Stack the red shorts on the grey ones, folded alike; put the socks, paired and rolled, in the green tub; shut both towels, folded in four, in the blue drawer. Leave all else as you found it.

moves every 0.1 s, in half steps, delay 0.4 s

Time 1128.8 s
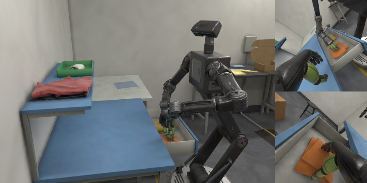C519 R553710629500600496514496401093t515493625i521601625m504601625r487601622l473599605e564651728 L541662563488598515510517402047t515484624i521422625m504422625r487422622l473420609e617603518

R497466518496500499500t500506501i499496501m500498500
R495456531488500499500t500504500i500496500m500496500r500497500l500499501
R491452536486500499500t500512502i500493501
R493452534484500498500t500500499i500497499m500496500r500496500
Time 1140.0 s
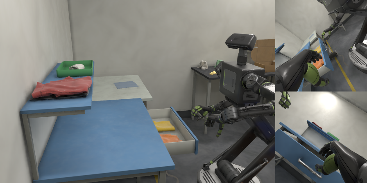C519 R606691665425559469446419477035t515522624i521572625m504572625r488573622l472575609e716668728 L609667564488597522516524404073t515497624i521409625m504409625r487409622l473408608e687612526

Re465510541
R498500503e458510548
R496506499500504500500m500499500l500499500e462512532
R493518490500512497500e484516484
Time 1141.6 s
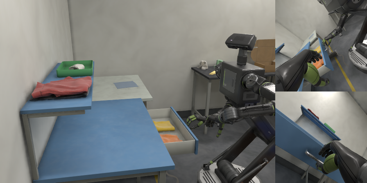C519 R594707657422561489439421491024t515529623i521567625m504569625r488570622l472572609e698681720 L609667564488597522516524404073t515497624i521409625m504409625r487409622l473408608e687611526

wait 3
R491504499t500502500m500499500l500499500
R484510498t501507499i500497500m500498500r500499500
R481512499t500504500i500498500m500499500
R484512501t501511498i500494499m500497499l500499500
R490506500t499497501i500501500m499500500
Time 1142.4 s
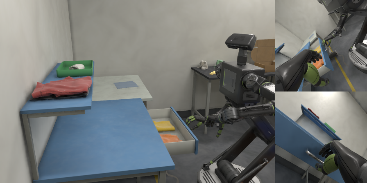C519 R593708657422562489439421491030t515524624i521569625m504570625r488570622l472572609e697681720 L609667564488597522516524404073t515497624i521409625m504409625r487409622l473408608e687612526

hold
Rm500501500
Rt500501500i500497500m500496500r500495500l500495500
Rt501509498m501498499
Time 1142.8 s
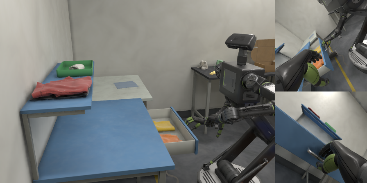C519 R590710657422562489439421491023t515529624i521567625m504568625r488569622l472572609e694683719 L609667564488597522516524404073t515497624i521409625m504409625r487409622l473408608e687612526

Rt500503500m500496500
Rt501510498i500497499
Rt502519494i500491497m500495499
Rt500503499i500498500m500499500
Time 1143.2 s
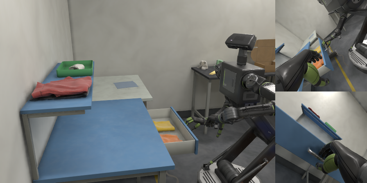C519 R589710657422562489439421491026t515527625i521567625m504567625r488568622l472570609e694683719 L609667564488597522516524404073t515497624i521409625m504409625r487409622l473408608e687612526

Rt499493502m500496501r500496500l500496500
Rt499491502i500502502m500498501
Rt500500501i500502500m500501500r500495500l500495500
Rt501515495i500494498m500498498r500499500l500499500
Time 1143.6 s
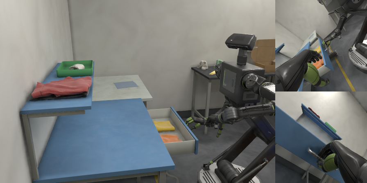C519 R589710657422562489439421491014t515534623i521563625m504564625r488564622l472566609e694683719 L609667564488597522516524404073t515497624i521409625m504409625r487409622l473408608e687612526

Rt500503500i500498500m500499500
Rt501509497i500495499m500496499r500497500l500497500
Rt502519492i499492497m500494498r500496500
Rt503526488i499488495m500493497
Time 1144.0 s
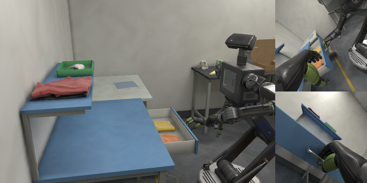C519 R589710657422562489439421491014t515531624i521561625m504560625r488560622l472562609e694683719 L609667564488597522516524404073t515497624i521409625m504409625r487409622l473408608e687611526

Rt502519492i500493498m500496499
Rt503524488i500490496m501496499l501498500
hold
Rt504526487i499488495m500495498r500497500
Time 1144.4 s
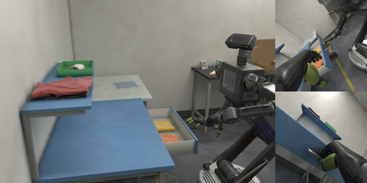C519 R589711657422562489439421491003t515538623i521555623m504557624r488558622l472560609e694683719 L609667564488597522516524404073t515497624i521409625m504409625r487409622l473408608e687612526

Rl500497499
Rt503527487r500497500
Rr500495498
R499494502t504527487i500490496m501497499
R490496500t504525488r501495498
R478498499t503524489i500492497m500498500r501497499
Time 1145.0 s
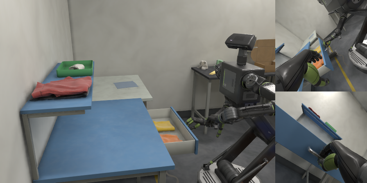C519 R589711657422562489439421491000t515541622i520552623m504553623r488555622l472558609e694683719 L609667564489597522516524404073t515497624i521409625m504409625r487409622l473408608e687612526

R464496496t503521490i500494497m499500500
R455496494t502520492i500495498l501499500
R452498495t502517493i500496498m500501500r500499499e466512483
R452498495t502516494m501501501
R452498495t502515494i500497499m501501501
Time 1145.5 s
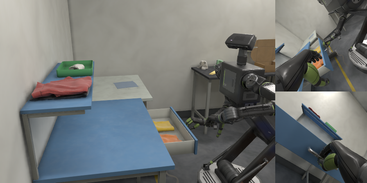C519 R587711656422561489439421490000t515541622i520551623m505551623r488552622l472557609e692684718 L610667564488597522516524404073t515497624i521409625m504409625r487409622l473408608e687611526

R452496495t502516494m500499500r500499500
R452496495t502517493i500495498m500498499
R452498495i500495498l500499500e458508490
R454498496t502516494e450506498
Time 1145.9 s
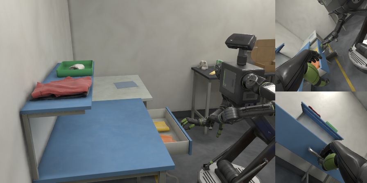C519 R577711655422561489439421490000t515541622i520552623m504552623r488553621l472557609e685686715 L609667564488597522516524404073t515497624i521409625m504409625r487409622l473408608e687612526

R452498498i500496499e455504494
R452498498e459504485
R452498498t501515494l500498499e460502484
R454496496t501513496i500497499e454500492
